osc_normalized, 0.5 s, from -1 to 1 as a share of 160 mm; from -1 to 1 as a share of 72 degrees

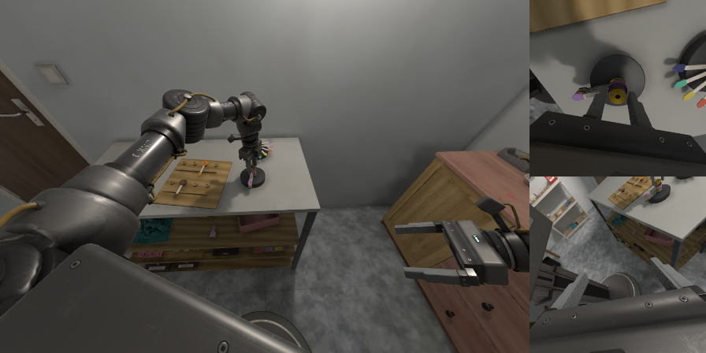R 381 -202 246, -6 83 -56, 97 -9 -24, 110. L 663 297 84, 0 0 -100, 99 -15 0, 36. Camera 126 29 631, 65 25 -72, 36 -93 0

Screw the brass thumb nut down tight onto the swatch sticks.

[0.000, 0.000, 0.000, 0.000, 0.000, 0.000, -1.00, -0.002, -0.005, 0.000, 0.000, 0.000, 0.831, 0.35]
